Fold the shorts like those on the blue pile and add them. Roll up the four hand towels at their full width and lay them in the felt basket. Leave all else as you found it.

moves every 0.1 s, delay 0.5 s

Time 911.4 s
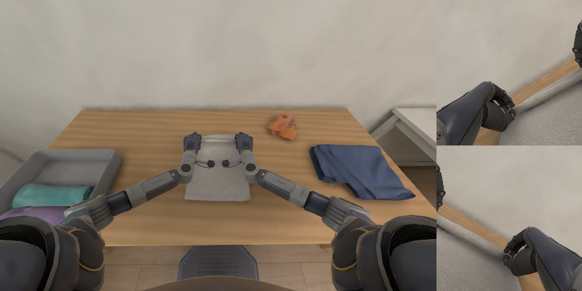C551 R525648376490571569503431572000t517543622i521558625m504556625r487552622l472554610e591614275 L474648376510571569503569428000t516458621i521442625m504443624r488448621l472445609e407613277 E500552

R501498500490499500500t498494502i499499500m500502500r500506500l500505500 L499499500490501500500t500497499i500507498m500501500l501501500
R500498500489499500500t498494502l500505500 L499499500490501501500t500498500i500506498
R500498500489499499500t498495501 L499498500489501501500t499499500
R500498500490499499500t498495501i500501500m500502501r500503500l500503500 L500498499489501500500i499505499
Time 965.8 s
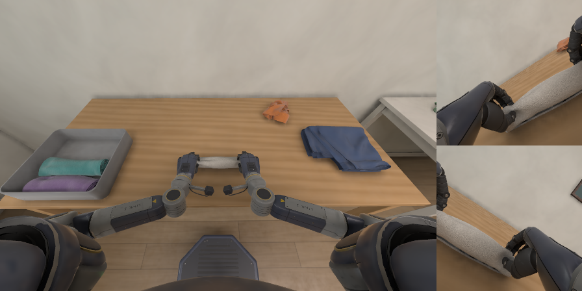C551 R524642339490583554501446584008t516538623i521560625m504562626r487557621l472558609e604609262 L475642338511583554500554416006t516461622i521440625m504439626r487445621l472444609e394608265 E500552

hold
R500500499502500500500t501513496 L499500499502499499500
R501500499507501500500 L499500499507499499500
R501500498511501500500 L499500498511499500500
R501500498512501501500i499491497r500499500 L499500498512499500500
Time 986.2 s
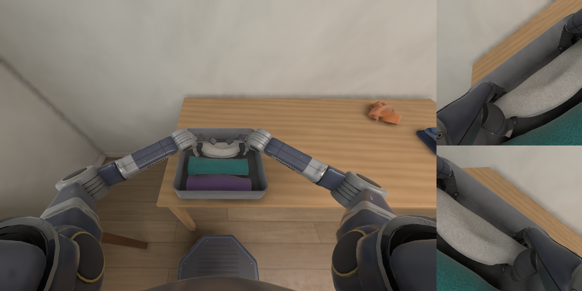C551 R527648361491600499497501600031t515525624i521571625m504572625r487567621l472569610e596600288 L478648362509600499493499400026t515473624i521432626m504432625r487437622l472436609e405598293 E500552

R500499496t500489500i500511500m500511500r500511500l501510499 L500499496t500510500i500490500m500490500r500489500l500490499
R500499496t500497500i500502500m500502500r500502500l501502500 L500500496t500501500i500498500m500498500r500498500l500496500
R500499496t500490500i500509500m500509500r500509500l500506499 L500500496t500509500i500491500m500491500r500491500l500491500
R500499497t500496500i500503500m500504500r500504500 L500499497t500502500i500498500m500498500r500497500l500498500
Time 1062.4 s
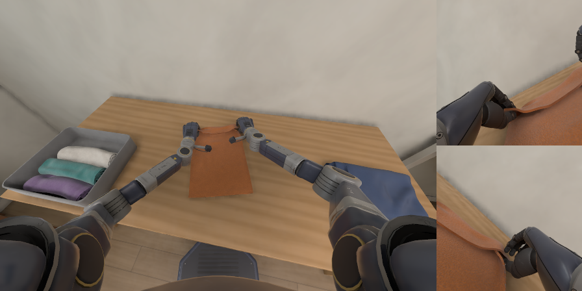C551 R530650403491584554486445583012t515535624i521562625m504562625r487559622l472562609e586602294 L471647396510571570502570429000t516461625i522450626m504449627r487453622l473451609e416616282 E500552

Rt500505500i500493500m500494500r500494500l501495500
Rt500506500i500493499m500494500l500496500
Rt500502499i500492498m500493499
Rt501513496i499491497m500495497
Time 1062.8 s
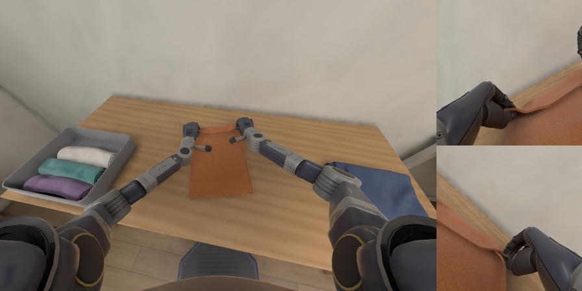C551 R530651403491584554486445583003t515539624i521557626m504556626r487553622l472555609e586602294 L471647396510571570502570429000t516461625i522450626m504449627r487453622l473451609e416616282 E500552

Rt502525490i498485494m501492495
Rt503535485i497481492m501490494
R500498500
R500495503t503533485
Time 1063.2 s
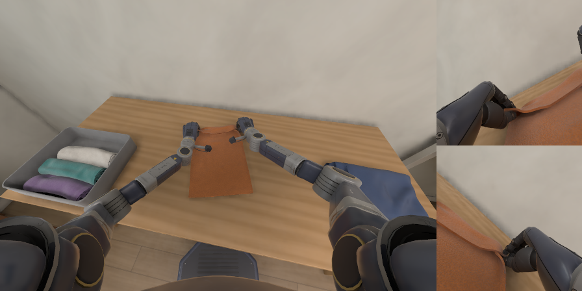C551 R530650403491584554486445582000t515539626i522555627m504552627r487547622l472549609e586602294 L471647396510571570502570429000t516461625i522450626m504449627r487453622l473451609e416616282 E500552

R500493505
R500492505t504532485
R500491505
R501491505
R501491506
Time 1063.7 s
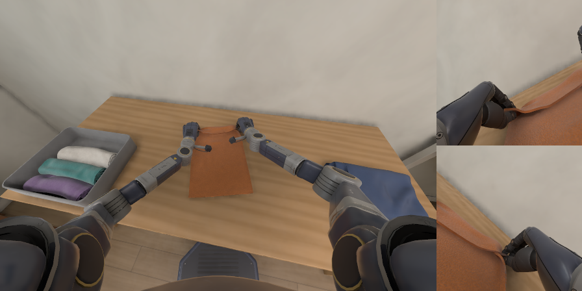C551 R530650403491584554486445583000t515540625i524552626m504552626r487547622l472549609e586602294 L471647396510571570502570429000t516461625i522450626m504449627r487453622l473451609e416616282 E500552

R501491507
R501492507
R501492506e498490508
R501493505e498490508
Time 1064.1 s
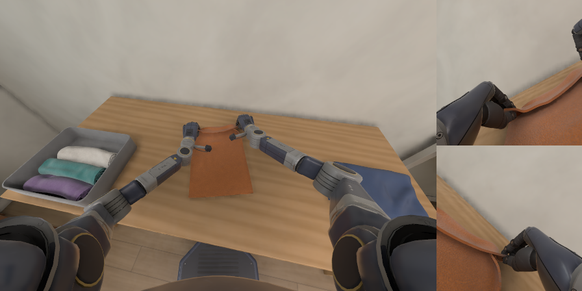C551 R530647406491584554486445583000t514541625i525551626m504552626r487547622l472549609e586599296 L471647396510571570502570429000t516461625i522450626m504449627r487453622l473451609e416616282 E500552

R502493506
R501495504
hold
hold
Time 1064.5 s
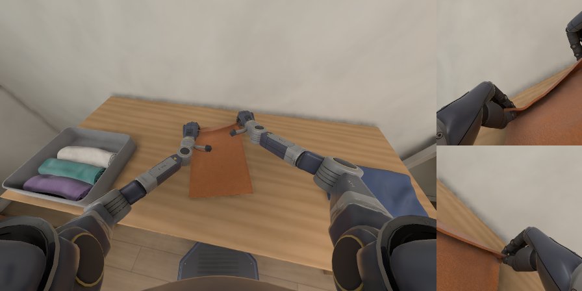C551 R530644409491584554486445583000t514541625i525551626m504552626r487547622l472549609e585596299 L471647396510571570502570429000t516461625i522450626m504449627r487453622l473451609e416616282 E500552

hold
R501499492504502501500
R502498485507504501500
R502498485507504501500
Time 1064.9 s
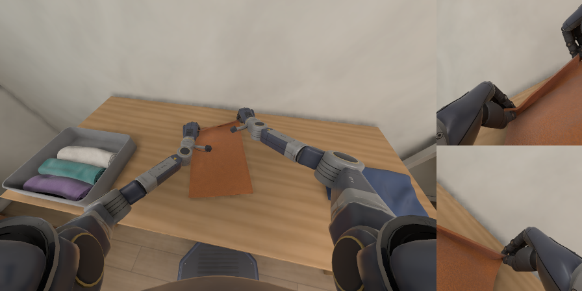C551 R531642412491584554486445583000t514541625i525551626m504552626r487547622l472549609e585593302 L471647396510571570502570429000t516461625i522450626m504449627r487453622l473451609e416616282 E500552

R501498488506503501500
R501500490505502501500
R501501490505502500500
R500501490504502500500
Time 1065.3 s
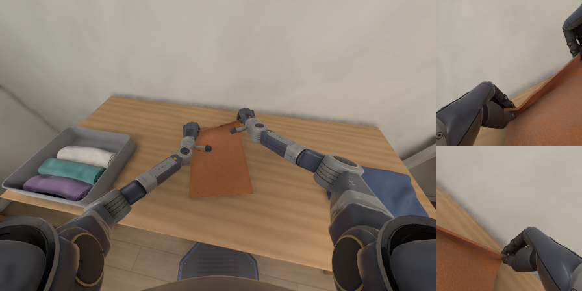C551 R531642410491582557488442581000t514541625i525551626m504552626r487547622l472549609e585595300 L471647396510571570502570429000t516461625i522450626m504449627r487453622l473451609e416616282 E500552

R500502490504502501500
R500502491504503501500
R501502491503503500500
R500501494502501500500
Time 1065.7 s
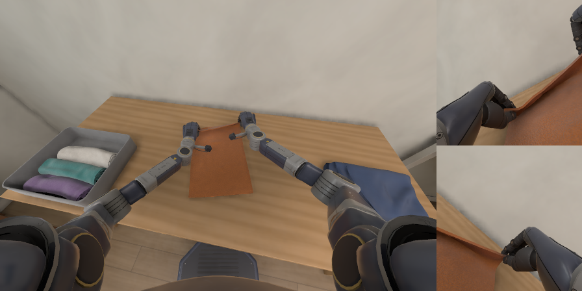C551 R532641406493576564492436576000t514541625i525551626m504552626r487547622l472549609e585605292 L471647396510571570502570429000t516461625i522450626m504449627r487453622l473451609e416616282 E500552

hold
hold
hold
hold
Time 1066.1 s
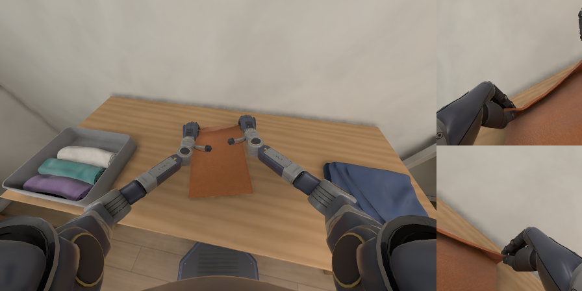C551 R532642402495573569495431572000t514542625i525551626m504552627r487547622l472549609e584611286 L471647396510571570502570429000t516461625i522450626m504449627r487453622l473451609e416616282 E500552

R500502492501501500500
R500505487502502500500e500506491
R500507487
R500506491
R499506493
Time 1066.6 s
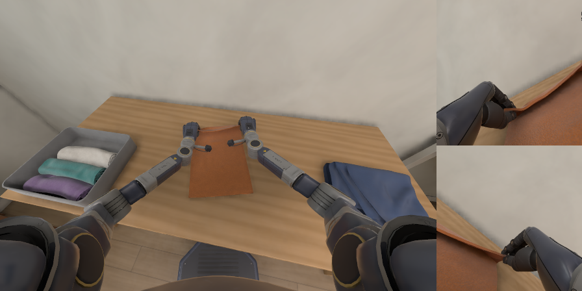C551 R532642401496572569496430572000t514542625i525551626m504552627r487547622l472549609e583612285 L471647396510571570502570429000t516461625i522450626m504449627r487453622l473451609e416616282 E500552

R500505494
R500503496
hold
hold
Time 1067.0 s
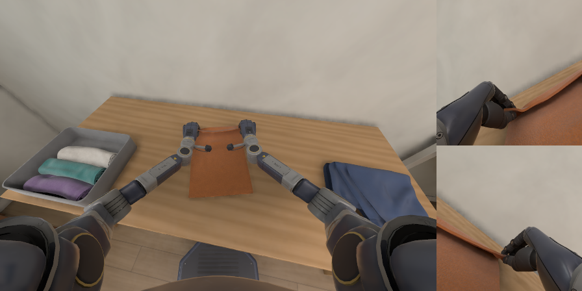C551 R532645397497571571497429570000t514542625i525551626m504552627r487547622l472549609e583615282 L471647396510571570502570429000t516461625i522450626m504449627r487453622l473451609e416616282 E500552

hold
R500498500498500505500t504529487i494485493m501490495r500501500l500501500 L500498500498501500500t502474488i497516493m501510494l500499500
R500497500495500509500t502517493i495491496m500494496r500503500l500503500 L501497501495501500500t501484494i498508496m501505496r500497500l499496500
R501497500492500506500t501499498i496503499m500504498r500508500l500510500 L500497501493500500500t499499499i499494501m500494499r500493499l499490500
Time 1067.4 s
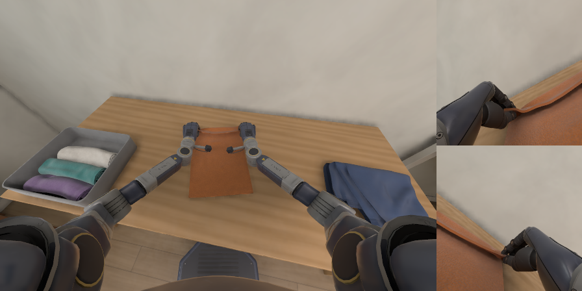C551 R532647395497571571497429571000t514542625i525551626m504552627r487547622l472549609e583616280 L471647396510571570502570429000t516461625i522450626m504449627r487453622l473451609e416616282 E500552

R501498500490499501500t501493499i495512501m500506498r500512501 L500498500491501501500t498504500i499492500m500491499r500489500
R500498500489499500500t503492500i497509500m501506499r500510500l500509500 L500498499489501501500t499505500i499493499m500492499r500492500l500493500
R500498500489499500500i498505499m500503500r500505500l500504500 L500498500489501500500m500496499
R499498499487499499500t500495500i499503499m500504500r500504499l500505500 L501498499487501500500t500504500i499496500m500497500r500495500l501495500
R499498499486499499500t500496500i500503500m500504500r500504500l500505500e511466526 L500498499486501501500t500504500i500497500m500497500r500495500l500494500
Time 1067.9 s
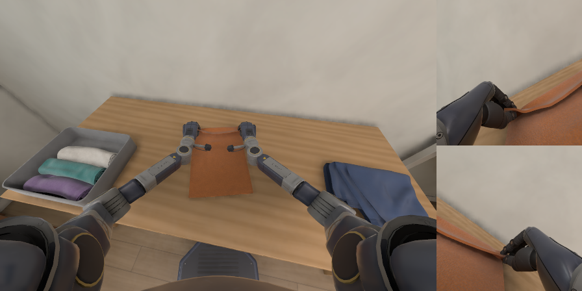C551 R532647395492573568502432573000t514542625i527549625m504552627r487548622l472550609e583616280 L471647397511573567502567426000t517461625i524450626m504450627r487452622l473450609e416615283 E500552

R500498499486498499500 L500498499486502501500i500497500l500495500
R501498499486499499500t500497500i500503500m500503500r500504500l500504500 L500498499486501501500t500504500i500497500m500497500r500496500l500496500e496468522
R500497498488499500500i500502500 L500497498488501501500
R499497498489499500500t500497500i500503500m500503500r500504500l500503500 L500497498489501500500t500504500i500497500m500497500r500496500l500497500
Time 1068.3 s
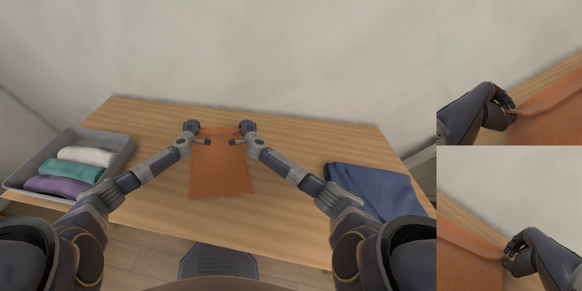C551 R532647395490582556502444583009t515535624i521560625m504559625r487559622l472560609e588609285 L471647397511583555500556417009t515465624i521441625m504441625r487442621l472441609e412608289 E500552

R500498498490499499500 L500498498490501500500m500497500l500497500
R500497499491499499500t500497500i500503500m500503500l500503500 L500498498491501501500t500503500i500497500m500497500r500497500l500497500
R500495500492500500500r500501500l500502500 L500496500492500501500
R500492501493500500500t500498500i500502500m500502500r500502500l500502500 L500492502493500500500t501502500i500497500m500498500r500498500l500498500e505482511
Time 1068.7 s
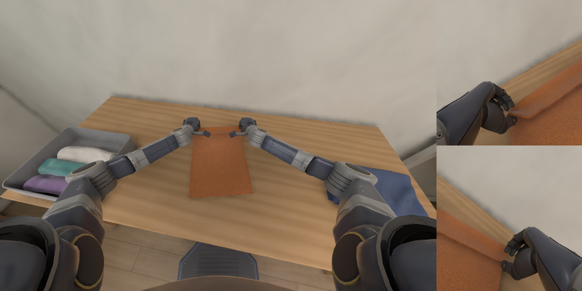C551 R532647395491592537499463593017t515531624i521562625m504563625r487563622l472565609e592595295 L471647396510592537498537407016t515469624i521438625m504438625r487437621l472435609e409595298 E500552

R500491502494499500500t500498500 L500490502494501500500
R500490502494499500500t500498500i500502500m500502500r500502500l500502500e495483510 L499490501494501500500t500502500i500498500m500498500r500498500l500498500
R500490501494500500500t500498500 L500491501494500500500l500498500
R500491501494500500500r500501500 L500491502494500500500
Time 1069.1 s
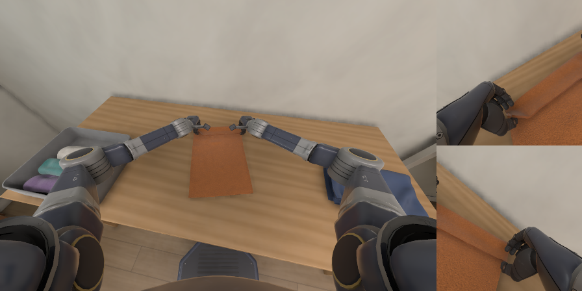C551 R532646394491597523497477597022t515528624i521566625m504566625r487567622l472568609e592586301 L471646395510597522496523403023t514472624i521435625m504434625r487433621l472432609e409587303 E500552

R500495501 L501494501
hold
hold
hold
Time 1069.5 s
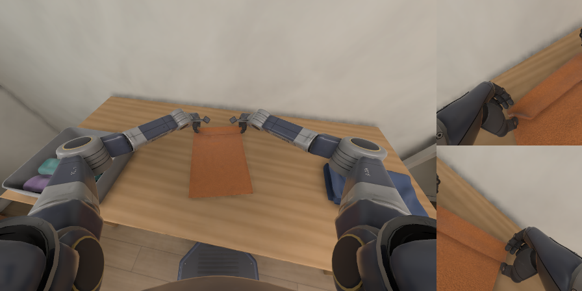C551 R532643394491599512497487599027t515526624i521568625m504568625r487569622l472570609e590579304 L471643395509599512495513401027t515474624i521432625m504432625r487431621l472430609e411580306 E500552

R500499498
hold
R500499499 L500500498
hold
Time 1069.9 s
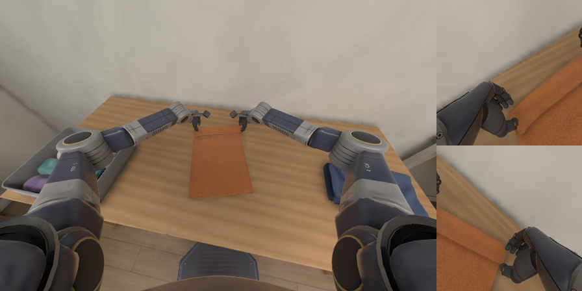C551 R532640395491599507497493600029t515525624i521569625m504569625r487569622l472571609e589576306 L471640396509599507495507400029t515475624i521431625m504431625r487430621l472428609e412578308 E500552

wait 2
R494504511498499499500t500503500i500499500r500499500l500499500 L504504505498500500500t500499500i500501500m500501500r500501500l500501500
R488509523496499499500t501507499i500497500m500499500 L508508511496501500500
R485511528495500500500t500502500i500499500m500500501 L510511515495501501500
R486511526496500500500t500505499i500497499m500498500r500498500l500498500 L508511514496500501500t500499500r500502500l500502500
R491510515497500500500t500499500i500499500m499500500 L506510508496500500500t500495499i500503500m500502500
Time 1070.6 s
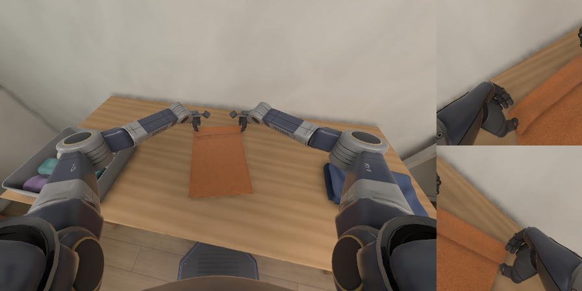C551 R532640395491599507497493600029t515525624i521569625m504569625r487569622l472571609e589577306 L471641396509599507495507400029t515475624i521431625m504431625r487430621l472428609e412578308 E500552

R498510503497500500500t500504499i500497499m500499499r500498500 L502510502497500500500t500498500i500502500r500502500l500502500
R501511499496500500500t500499500i500501500m500499500 L500511498496501500500t500495499i500503499
R500512498494499499500t500505499i500498500m500498500r500496500l500496500 L500511498495501500500t500501500i500501500
R500508498t501510497i500496499m500497499r500496500 L500508499496500501500
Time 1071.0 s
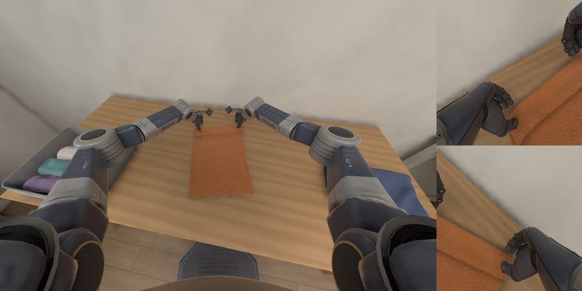C551 R527645405491600501496499600024t515529624i521567625m504569625r487569622l472570609e577577311 L474645401509600500494501400027t515474624i521432625m504432625r487431621l472429609e420579311 E500552

R500502498499500500500t501512497i500494499m500496499 Lt500502501i500499501
Rt500496501i500502500m500500501r500498500l501498500
Rt499496502i500502501m500500501r500498500l501498500
R500500499t499498501i500500501m500499500r500498500l500497500 Lt500501501i500502500m500502500r500501500l500502500
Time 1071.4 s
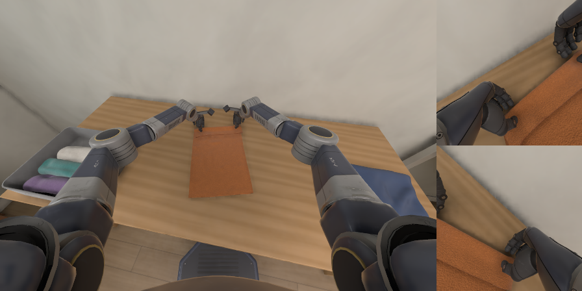C551 R525650407491599494495506600021t515531623i521565624m504567625r487566622l472569609e566580314 L475650402509599494493494400021t515471624i521435625m504434625r487433621l472431609e427581313 E500552

Rt500507498i500495499m500497499r500498500 Lt500498499i500503499m500501499r500507500l500507500
R500500497t501510497i500493498m500496499r500498500 L500501497t500499500i500502500m500501500r500505500l500505500
R500500497499500500500t501511497i500494498m500496499l500499500 L500501497499500500500t500498500i500502500r500506500l501506500
Rr500498500l500499500 L500501497t501493499i500504499m500502500
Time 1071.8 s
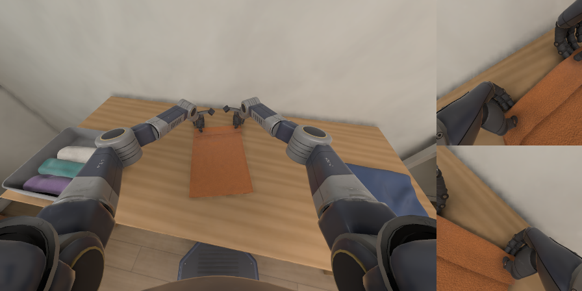C551 R525651407491599491495508600009t516539621i521561624m504564624r487563622l472565609e562580315 L475651403508599491493492401022t515471624i521434626m504434625r487433621l472431609e430581314 E500552

R500499497499500500500i500495499m500497499l500498500 L500501497499500500500t501487497i500508498m500504499
R500499496498500500500t501507497r500498500 L500501497498500500500t502484495i500509497m500505498r500502500l500502500
Lt501486495m500504499r500502500
R499500498498500500500t500508497m500497499l500499500 L500501497498500500500i499506498m500504499r500502500l500502500
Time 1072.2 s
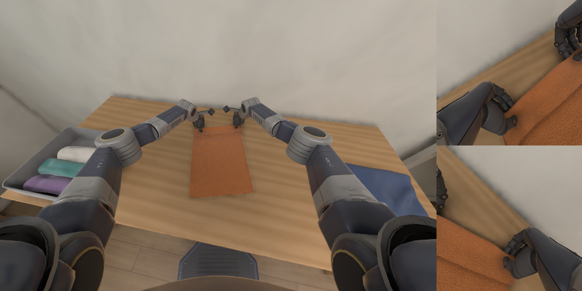C551 R525651407492599491495508600006t516540621i521559624m504562624r487560622l472562609e562580315 L475651402508599491493491401019t515469624i521437625m504435625r487439621l472437609e430581314 E500552

Ri499495499 L500500497
R500499497 Lr500501500
Ri500494498m501496499r500499500l501499500 Lr500501500
Ri500494498 Lt501491497i500507498l500501500
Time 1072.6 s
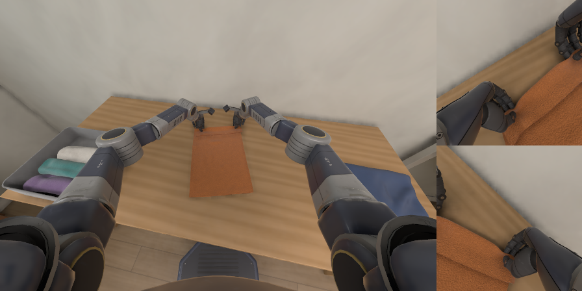C551 R526651406492599489495511599004t516541621i521559624m504561624r487558622l472560609e562580315 L475651402508599488493489401005t516460622i521442624m504439624r487441621l473440610e431581314 E500552

Rt501509497 Lr500501500
Rr500499500l500499500 Lm500502500
Lr500501500
Lm500503500
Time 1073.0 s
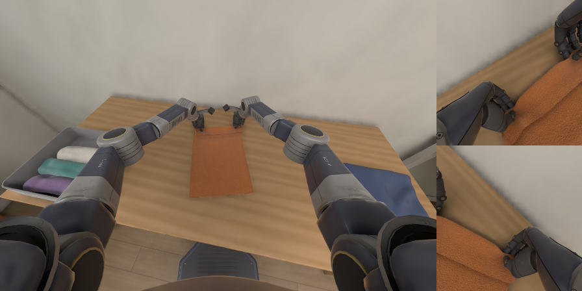C551 R525651406491599487495512599004t516541622i520558624m504561624r487557622l472559609e560580315 L475651401508599487493487401003t516459622i520442624m504441624r487443621l473442609e431581314 E500552

Lt500490497r500501500l500501500
Li500508498
Lr500501500
R500497497501500500500 L500498498501500500500t500489496m501503499r500502500l500501500e500496501
R500490496505500500500 L499491496505500500500i499509498m501504499l500501500
R501486494509501500500e529494496 L499486494509499500500i499509497
R501487492511501500500m500498500 L500487493511499499500r500501500l500501500
R500491492511501501500i500493498 L500491493511499499500t501488496i499510497m500503499r500501500l500502500
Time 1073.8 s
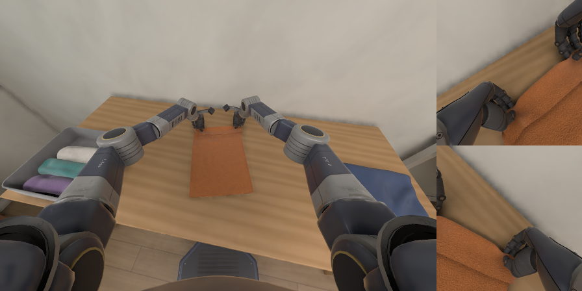C551 R525651406492599487495512599003t516541622i521558624m505560624r487556622l473558609e561580315 L475651401508599487493487401003t516459622i521442625m504442625r487445622l473443609e431581314 E500552

R500493493511501501500r500499500 L500494494511499499500
R500494494511501501500t501509497m500498499l500499500 L500494494511499499500
R500495494511501501500 L500494494512499499500t502487495m500504498r500501500l500501500
R500495493512501501500m500497499 L500495494512499500500i500511496
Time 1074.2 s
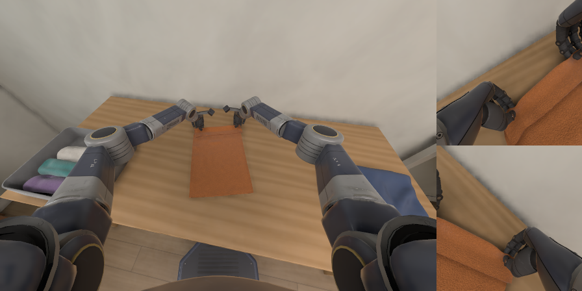C551 R526648405492600496496503600002t516542622i521558624m505558624r487556622l473558609e569579314 L475648400508600496494496400001t516459623i521443625m505443625r487447622l472444609e425579313 E500552

R500496493512501500500t500509497i499492498r500499500l500499500 L500496493512499500500r500501500
R500497493513501500500e510514490 L500496493513499499500
R500497493513501501500 L500497493513499499500
R500497493513501501500t501510496i500491497m500497499r500499500l500499500 L500497494513499499500
